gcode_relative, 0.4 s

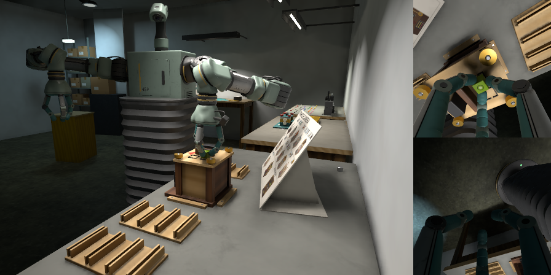R 363 -277 231, 0 0 -100, -49 87 0, 36, tips 0 -26 146, 23 13 146, -23 14 146. L 399 358 163, 0 -4 -100, 100 -10 0, 20, tips 0 15 145, 17 -10 146, -17 -10 146. Base. Camera 1148 637 387, -92 -34 -22, -35 94 1

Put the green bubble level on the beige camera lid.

T1 G91 G1 X0.0 Y0.0 Z0.0 A0.0 B0.0 C0.0 S36.5
T2 G91 G1 X-1.5 Y-0.1 Z-5.3 A0.0 B0.0 C0.0 S3.7
T2 M100 (thumb) 0.0 -6.1 -3.0
T2 M100 (index) -3.2 5.6 -3.1
T2 M100 (middle) 2.8 4.9 -3.0
